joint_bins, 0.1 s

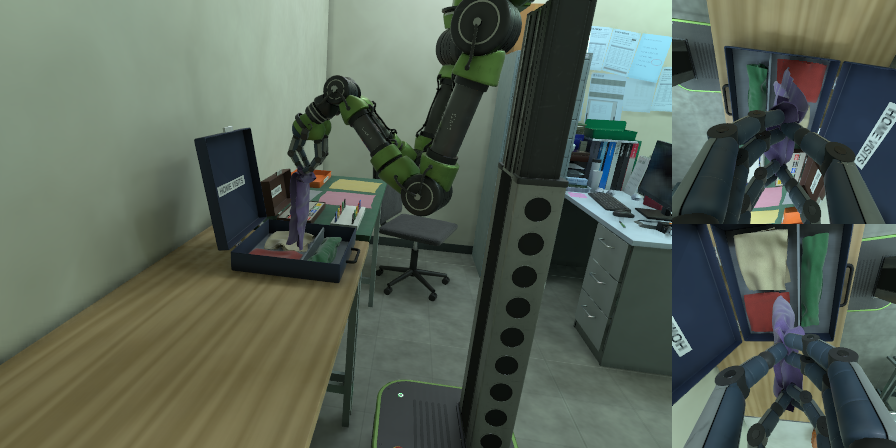R joints -28 10 126 -16 -90 -157, 503 -23 1132, 13 11 -99, -99 0 -13, 0, tips 0 -5 146, 12 9 145, -12 7 147. L joints -24 8 129 -14 -90 -160, 502 59 1132, 13 -9 -99, 99 1 13, 0, tips 0 5 144, 12 -8 143, -12 -4 147. Torso joints 745. Base. Camera 227 1206 1356, 14 -94 -31, -99 -16 5

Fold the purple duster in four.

130 127 125 131 129 129 1 128 128 128 128 128 128 128 128 128 129 128 124 130 128 129 0 128 128 128 128 128 128 128 128 128 128 128 128 128
